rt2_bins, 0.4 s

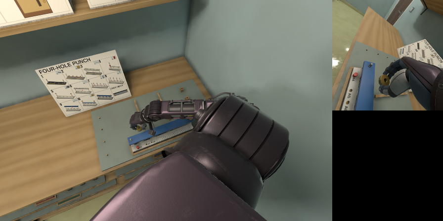R 382 -177 158, 0 0 -100, 84 54 0, 23, tips 13 20 104, 20 56 105, 5 54 105, -9 35 47, -18 35 43. Base. Head -48 60. Camera 94 -53 827, 33 -37 -87, -75 -67 0

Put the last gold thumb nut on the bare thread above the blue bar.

0 130 167 133 128 129 174 229 128 128 128 128 128 128 128 128 128 128 128 128 128 128 128 128 128 128 128 128
